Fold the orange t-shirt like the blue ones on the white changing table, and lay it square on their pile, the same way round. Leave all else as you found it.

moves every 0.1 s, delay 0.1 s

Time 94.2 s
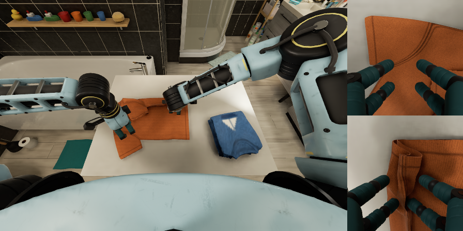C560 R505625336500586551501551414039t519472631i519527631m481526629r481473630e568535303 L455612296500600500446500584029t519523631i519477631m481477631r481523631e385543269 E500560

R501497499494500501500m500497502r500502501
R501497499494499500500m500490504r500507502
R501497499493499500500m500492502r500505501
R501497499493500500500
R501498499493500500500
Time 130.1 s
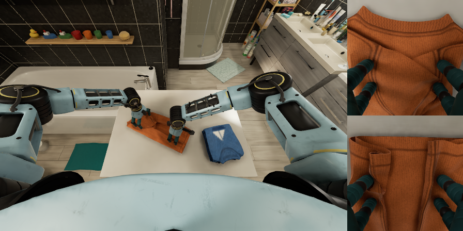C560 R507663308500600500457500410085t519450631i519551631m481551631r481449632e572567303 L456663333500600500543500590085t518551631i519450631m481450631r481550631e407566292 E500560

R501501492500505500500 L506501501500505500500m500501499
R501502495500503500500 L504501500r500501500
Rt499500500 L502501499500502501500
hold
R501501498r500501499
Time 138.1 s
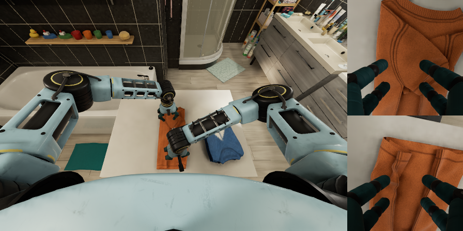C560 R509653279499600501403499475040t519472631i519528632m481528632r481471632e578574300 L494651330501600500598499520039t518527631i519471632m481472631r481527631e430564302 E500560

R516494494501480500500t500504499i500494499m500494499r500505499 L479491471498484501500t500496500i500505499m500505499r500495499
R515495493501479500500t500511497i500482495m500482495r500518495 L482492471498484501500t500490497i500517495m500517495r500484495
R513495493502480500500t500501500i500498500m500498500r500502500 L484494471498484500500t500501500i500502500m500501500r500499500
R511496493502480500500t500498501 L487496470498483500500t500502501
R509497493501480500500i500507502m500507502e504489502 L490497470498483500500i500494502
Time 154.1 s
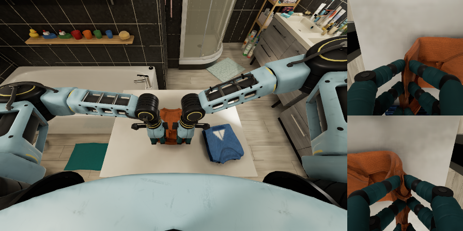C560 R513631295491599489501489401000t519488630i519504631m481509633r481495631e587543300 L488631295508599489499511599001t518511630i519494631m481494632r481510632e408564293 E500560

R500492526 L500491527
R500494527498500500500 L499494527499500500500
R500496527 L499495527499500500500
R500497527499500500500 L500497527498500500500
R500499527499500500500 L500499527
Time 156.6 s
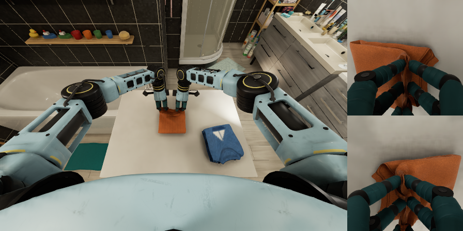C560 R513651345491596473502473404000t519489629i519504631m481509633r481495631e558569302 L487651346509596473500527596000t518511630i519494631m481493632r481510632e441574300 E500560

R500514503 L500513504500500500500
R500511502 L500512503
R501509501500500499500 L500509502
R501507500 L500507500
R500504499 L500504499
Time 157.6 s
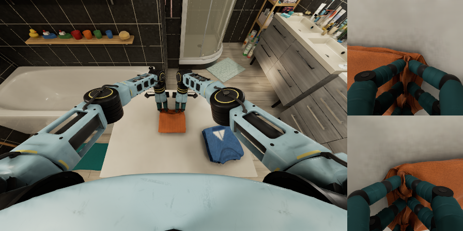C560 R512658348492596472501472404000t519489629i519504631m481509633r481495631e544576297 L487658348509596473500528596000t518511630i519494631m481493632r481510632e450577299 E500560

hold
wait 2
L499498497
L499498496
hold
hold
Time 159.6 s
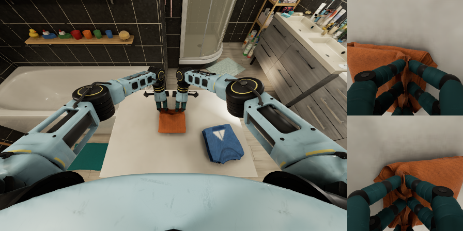C560 R513653345492595471501471404000t519489629i519504631m481509633r481495631e557570302 L487652346509595471499529596000t518511630i519494631m481493632r481510632e443575300 E500560

R501491491498500500500 L500492491498500500500
R501494491498500500500 L500495492498500500500
R500498492498500500500 L500498492498500500500
R501501492498500500500 L500501492498500500500
R500504492 L500504492
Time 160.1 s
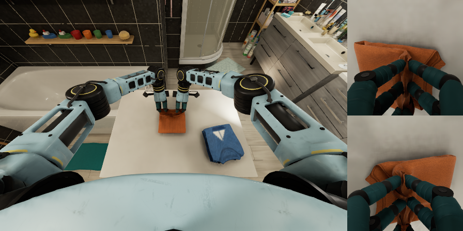C560 R513651342491595469501469405000t518489629i519504631m481509633r481495631e560568303 L487651342508595468499532595000t518511630i519494631m481493632r481510632e440574300 E500560

R500505494498500500500 L500506494498500500500
R500506496 L500507496
R500507498 L500507498
R501508499499500500500 L500507499499500500500
R501508500 L500507500
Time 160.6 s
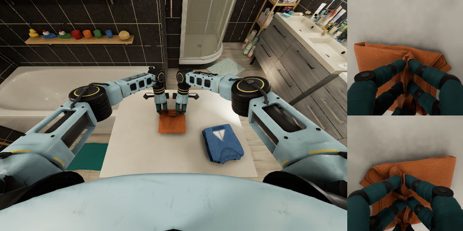C560 R513654341491594466501466406000t518489629i519504631m481509633r481495631e558571302 L487654341508594466500534594000t518511630i519494631m481493632r481510632e442576300 E500560

R501507500 L500507501
R500506500 L500506501
R500504500500500500500 L499504501
R500502500 L499502500500500500500
L500501499
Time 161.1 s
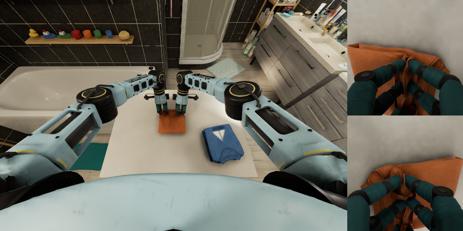C560 R513657342491593466501466406000t518489629i519504631m481509633r481495631e554574300 L487657342509593466499535594000t518511630i519494631m481493632r481510632e446577299 E500560

hold
hold
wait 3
R501499497
R502499497
hold
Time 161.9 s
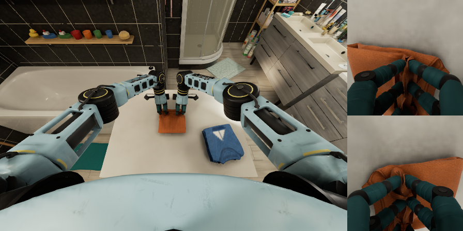C560 R513657342491594466501466406000t518489629i519504631m481509633r481495631e554574301 L487657342509593466499535594000t518511630i519494631m481493632r481510632e446578299 E500560

hold
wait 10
R500498498 L499498499
R500497499501500500500 L499498500501500500500
R500497502502500500500 L499497502502500500500
R500497504502500500500 L500497503503500500500
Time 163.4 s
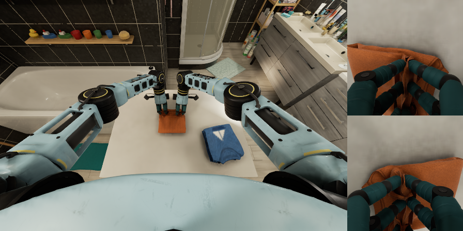C560 R513656342491594466501466406000t518489629i519504631m481509633r481495631e554573301 L487657343509594466499534594000t518511630i519494631m481493632r481510632e446577299 E500560

R500498505503500500500 L500497504503500500500
R500498505503500500500 L499497504503500500500
R500499505503500500500 L499498505503500500500
R500499505503500500500 L500499505504500500500
R500501504504500500500 L500501504
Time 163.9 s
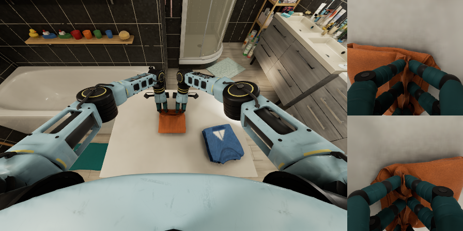C560 R512656346491595470501470405000t518489629i519504631m481509633r481495631e552573300 L487656346509595470499530595000t518511630i519494631m481494632r481510632e446577300 E500560

R501502503 L500502504503500500500
R501502502503500500500 L499502502
R501501501 L500501501502500500500
hold
L500500499
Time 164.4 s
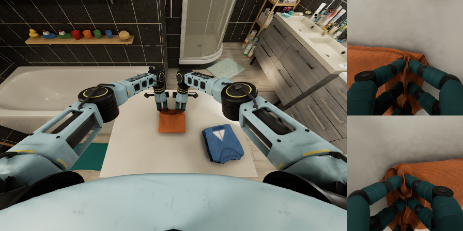C560 R512657348491596474501474404000t518489629i519504631m481509633r481495631e552574300 L487657348509596474499526596000t518511630i519494631m481494632r481510632e447577299 E500560

hold
hold
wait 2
Rt500523487i500465471m500460469r500537471 Lt500476486i500536472m500539469r500461471
R501499499501500500500t500509495i500484488m500479486r500517488 L500498499501500500500t500490494i500517488m500519486r500480487
R501498500t500492501i500511498m500506497r500490498 Lt500508500i500490499m500491498r500506498
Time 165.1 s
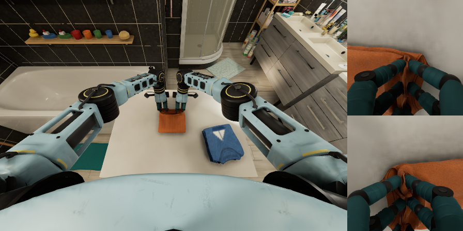C560 R512657348491596474501474403000t519489629i519505631m481509633r481494631e552574300 L487657348509596474499526597001t518511630i519494631m481493632r481510632e447577299 E500560

R501497500502500500500t500485502i500521500m500517499r500480500 L500497500502500500500t500515501i500480500m500481499r500516499
R500497500503500500500t500483503i500524500m500519499r500477501 L499497501503500500500t501517502i500478500m500479499r500519500
R501497501t500489501i500518501r500483501 L499497501i500483501r500515501
R501497501503500500500t500497500i500507500m500506500r500493500 L500497501503499500500t500504500i500493500m500493500r500506500
R500497501m500501500r500499500 L501497501t500499500i500499500m500499500r500501500
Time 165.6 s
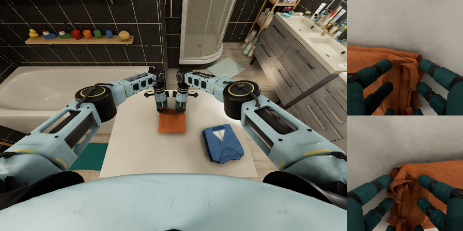C560 R513656350491597477501477403038t518473631i519527631m481527631r481473631e554572301 L487656349509597478499523597039t519528631i519473631m481473630r481527631e445576300 E500560

R500497501503500500500i500498500m500498500r500502500 L500497501503500499500i500501500
Rt500506499i500491498m500491498r500510498 L500497501
R501498500502500500500t500501500i500499500m500499500r500501500 L499497501502500500500
R501498500
Rm500504501r500496501 L500499499501500500500
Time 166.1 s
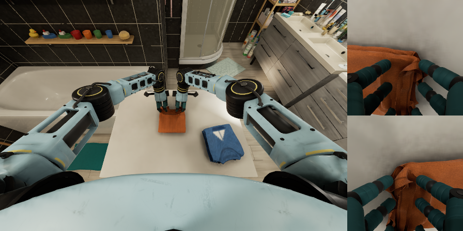C560 R513656351491598480501480402032t519475631i519524630m481524630r481477630e555572301 L487656351509598481499520598036t519526631i519473631m481473631r481527631e443576300 E500560

hold
Rt500499500
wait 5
R501499499501500500500 L500499499501500500500
R501499500502500500500 L500498501502500500500
R500499502503500500500 L500498503503500500500
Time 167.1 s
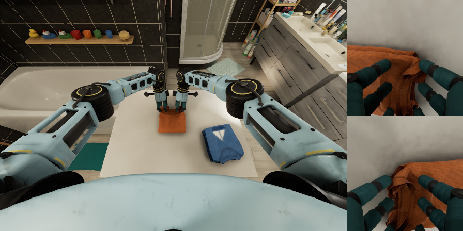C560 R513656351491598481501481402035t519474631i519525631m481526631r481474631e555571301 L487656351509598482499519598036t519526631i519473631m481473631r481527631e443575300 E500560

R500498503504500500500 L500498504504500500500
R500498506506500500500e499495502 L500499506505500500500
R500499507507500500500 L499499507506500500500
R501499508507500500500 L499499508507500500500
R501499509507500500500 L499499509508500501500
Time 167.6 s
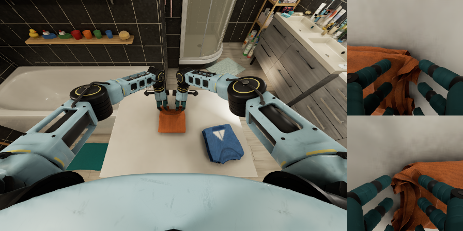C560 R512656354491599489501489401035t519474631i519525631m481526631r481474631e556569302 L487656354509599488499512599036t519526631i519473631m481473631r481527631e442575300 E500560

R501499509507500500500 L500499509508500501500
R501499509507500500500 L500499510507500500500
R501499509507500500500 L500499510507500500500
R500499510507500500500 L500499510507500500500
R500499510507500500500 L500500509507500500500
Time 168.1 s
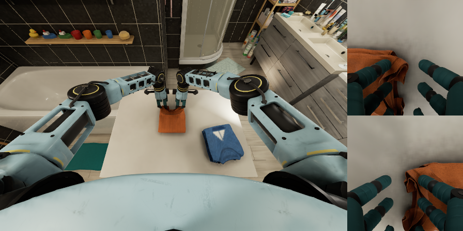C560 R513656359492600499501499400035t519474631i519525631m481526631r481474631e557569302 L487656359509600499499501600036t519526631i519473631m481473631r481527631e441574300 E500560

R500500510507500500500 L500500510507500500500
R500500509507500500500 L499500510506500500500
R500499509507500500500 L500499509506500500500
R501497509506500500500 L500497509506500500500
R501495509506500500500 L500494509506500500500
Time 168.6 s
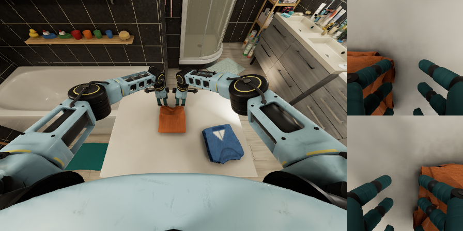C560 R512656365492599509501509400035t519474631i519525631m481526631r481474631e557569302 L487656364509599508499492600036t519526631i519473631m481473631r481527631e441574300 E500560

R500491508505500500500 L500491508505500500500
R500487506505500500500 L500487506505500500500
R501484502 L500485502
R501483499 L499483499
R500481497500500500500 L499482497
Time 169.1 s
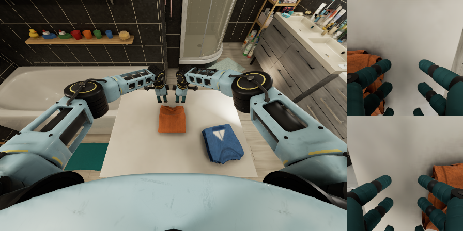C560 R512651368492598516501516401035t518474631i519525631m481526631r481474631e560565303 L487651368508598515499485599036t519526631i519473631m481473631r481527631e438571301 E500560

R500481495e504486503 L500481496499500500500
R500481494499500500500 L500481494
R501483493 L500482493
R501486493 L500487493
R500490495499500500500 L500491495
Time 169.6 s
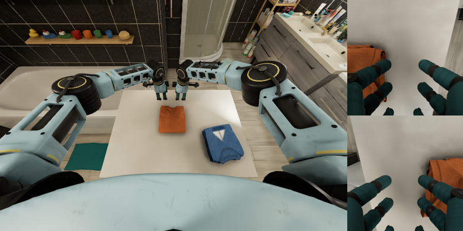C560 R512644367492599515501515401035t519474631i519525631m481526631r481474631e563558304 L487644366508599515499485599036t519526631i519473631m481473631r481527631e434568301 E500560

L500495496499500500500
hold
R501499498
L500499499
hold
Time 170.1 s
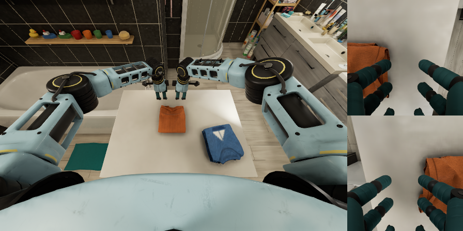C560 R512642366492599514501514401035t518474631i519525631m481526631r481474631e564558304 L487642366508599514499486599036t519526631i519473631m481473631r481527631e434567301 E500560

L501499498
R500499495 L501499495
R500499491 L500499491
R501499484499500500500 L500499484499500500500
R501500477498500500500 L500500477498500500500
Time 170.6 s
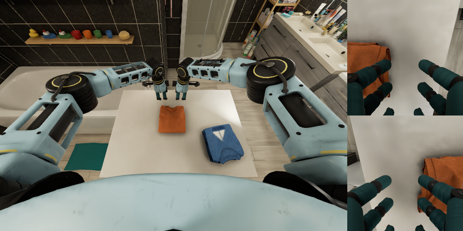C560 R512642364492599514501514401035t519474631i519525631m481526631r481474631e566556304 L487642364508599514499486599036t519526631i519473631m481473631r481527631e432567301 E500560

R501500469497500500500 L501500469497500500500e486497498
R501500463497500500500 L501501463497500500500e483495497
R502501459496500500500 L501501459496500500500
R502501457495500499500e513490499 L501502457496500500500
R501502458495500499500e510491498 L501502458495500501500e491500498
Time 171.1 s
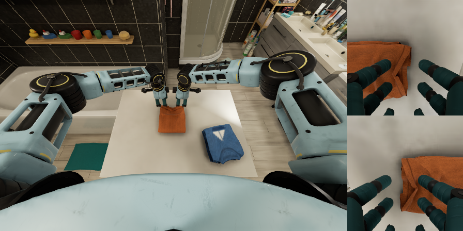C560 R513643350492599510501511401035t519474631i519525631m481526631r481474631e573552304 L488643350508599511499489599036t519526631i519473631m481473631r481527631e423565299 E500560

R501503460495500499500e508492498 L501503459495500501500e489502496
R501504461495500500500e509496498 L501504461495500501500
R502505463495500500500e508496498 L501504463495500500500
R501505465495500500500 L501505465495500500500
R501505467496500499500 L501505467495500500500
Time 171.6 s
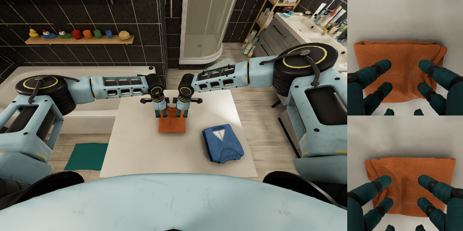C560 R513644333492600504501504400035t519474631i519525631m481526631r481474631e577548303 L488644333508600504499496600036t519526631i519473631m481473631r481527631e418565297 E500560

R501507468496500499500 L500507468
R500509470 L500509470498500501500
R500512473 L500512473
R500514476 L501514476
R501514480 L500514480
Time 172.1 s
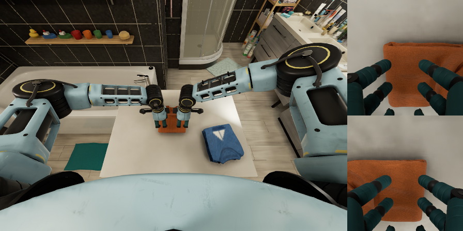C560 R514648320493600500501500400035t519474631i519525631m481526631r481474631e578550303 L488648320507600501499499600036t519526631i519473631m481473631r481527631e416568296 E500560

R500513484 L500513484
R500509489e501511500 L500510489499500500500e501505499
R500506492500500499500e503512499 L500506493e502503500
L501503496e502500501
Le502500501
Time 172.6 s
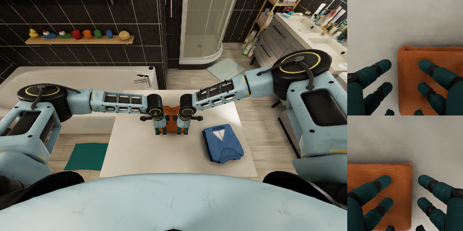C560 R514653314494600500501500400035t518474631i519525631m481526631r481474631e578553303 L488653314507600500499500600036t519526631i519473631m481473631r481527631e416570295 E500560

hold
hold
R500500499
hold
L500500500
R500501500 L500500501
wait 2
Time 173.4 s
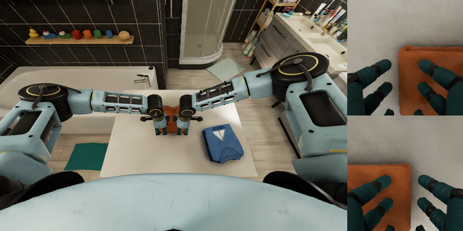C560 R514653315494600500501500400035t518474631i519525631m481526631r481474631e578554303 L488653315507600500499500600036t519526631i519473631m481473631r481527631e416570296 E500560

hold
R500501499 L500501499501500500500
R500503499501500500500 L500503498
R500506499502500500500 L500506498502500501500
R500508499503500500500 L500509498503500501500
R500510499504500500500 L500511499504500501500
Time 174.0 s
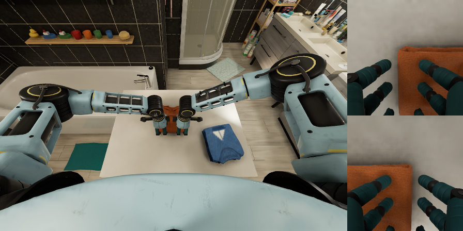C560 R514655315494600501501501400035t518474631i519525631m481526631r481474631e578555303 L488655315506600501499499600036t519526631i519473631m481473631r481527631e417571295 E500560

R500511499504500500500 L500512499504500501500
R500511499504500500500 L500511499504500501500
R500511499504500500500e500511499 L500510499504500500500
R500509499e500512499 L500509499504500500500
R500506499503500500500e503512498 L500507498
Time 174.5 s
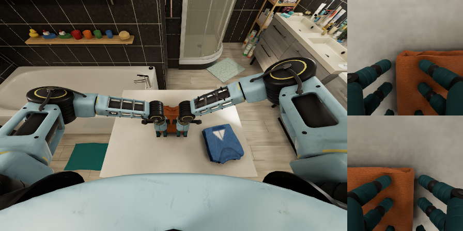C560 R513660315494600507501507400035t519474631i519525631m481526631r481474631e577559303 L488660315505600507499493600036t519526631i519473631m481473631r481526631e418573295 E500560

hold
R501501499
R501501499
Rr500499500
hold
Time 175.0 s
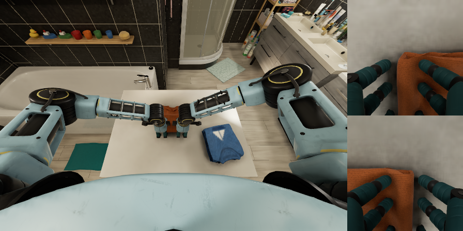C560 R514661315494599509501509400035t518474631i519525631m481526631r481474631e577561303 L488661315505599509499491600036t519526631i519473631m481473631r481526631e418574295 E500560

Lr500499500
hold
R500501499t500500501 Lr500499501
L500501500
hold
R500501500 L501501499t500501500
L501501499
Rt500499500
R500501499 L500501499
Lr500501499
L500501499
R501501499t500499499 L500501500
L500501500t499500500
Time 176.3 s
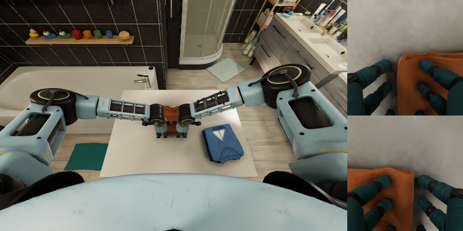C560 R513662315494599509501509400035t518474631i519525631m481526631r481474631e577561303 L488662315505599509499491600037t519527631i519473631m481473631r481526631e418574295 E500560

hold
R500501499
Lt500499500
Rr500501500 Lr500501501
Rt500503501i500496500m500495500r500505500 Lt501495500i500505500m500504500r500496500
L500501499
R500501500t500504500i500496500m500495500 Lt500495500m500504500r500496500
R500502499t500505500i500496500m500495500r500505500 Lt500495500i500505500m500504500r500496500
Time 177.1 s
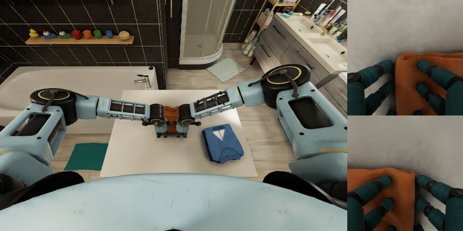C560 R513662315494599509501509400029t518476631i519522631m481522631r481477631e577561303 L488662315505599509499491600029t519522631i519478631m481477631r481523631e418574295 E500560

Rt500505500i500496500m500495500r500505500 L500501499t500495500i500505500m500504500r500496500
R500501498i500496500m500495500r500505500 Lt500495500m500504500r500496500
Rt500505500i500496500m500495500r500505500 L500502499t500495500i500505500m500504500r500496500
Rt500505500i500496500m500495500r500505500 L500502498t500495500i500505500m500504500r500496500
R500502499t500505500i500496500m500495500r500505500 Lt500494499m500504500r500496500
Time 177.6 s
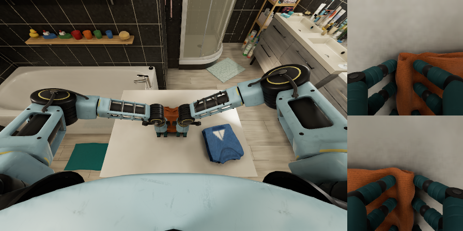C560 R513662315494599509501509400020t518481631i519517631m481515631r481481631e577561303 L488662315505599509499491600017t518517631i519484631m481482631r481519631e418574295 E500560

Rt500505500i500495500m500495500r500506500 L500501498i500505500m500504500r500501500
R501502498t500506500i500495500m500495500r500506500 Lt500494499i500505500m500504500
Rt500501500i500495500m500495500r500506500 Lt500495500i500505500m500504500
Ri500494500m500494500r500507499 Lt501500500i500506500m500499500
R500502498t500500499i500494500m500494500r500508499 Lt500501500i500506500
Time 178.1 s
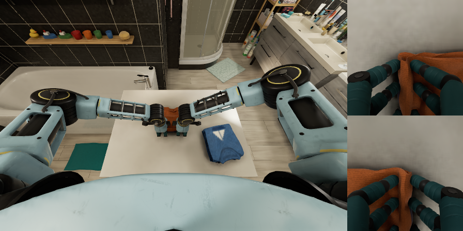C560 R513662316494599510501510400013t518483632i519513632m481510632r481484632e577561303 L488662315505599509499491600011t518514632i519487632m481486631r481520631e418574295 E500560

Ri500494499m500493499r500503498 Li500507499
Ri500493500m500492499r500503499 L500502499i500508499
Rm500492499 Li500508499
Rt500501500i500494500m500494499r500503499 Li500508499
R501501499i500492499m500497498 Lt500496499i500507497m500503500r500497500
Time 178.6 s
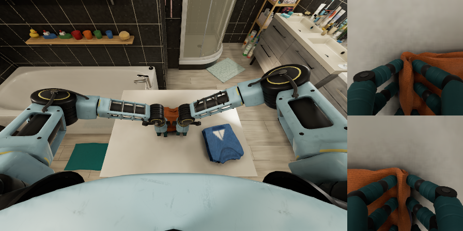C560 R513662315494599509501509400010t518482632i519508633m481507633r481483632e577561303 L488662315505599509499491600009t518517632i519492633m481484631r481520631e418574296 E500560

Rt500504499i500493497m500492496r500508497 Lt500484493i500524486m500521491r500479492
Rt500516493i500477486m500475485r500525488 Lt500474486i500537472m500535479r500465481
R500502500t500526487i500465473m500462472r500539476 Lt500470482i500541464m500537473r500461474
Rt500530483i500460465m500458464r500544469 Li500541465m500532476r500466477
Rr500543469 Li500540466
Ri500462467 Lt500472484
hold
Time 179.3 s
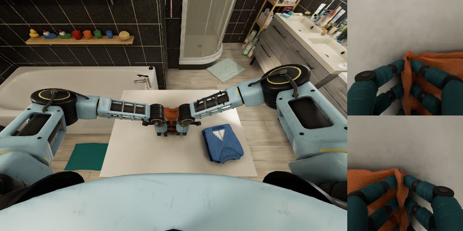C560 R513662315494599509501509400003t518484630i519504631m481504632r481486631e577561303 L488662315505599509499491600003t518513630i519494631m481493628r481512628e418574295 E500560

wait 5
L499502500
hold
R500502499
hold
hold
hold
hold
R500500499 L500501499
R500499499 L500499499
R500497500 L499497500
R500495500 L499495500
R500492500 L499492500
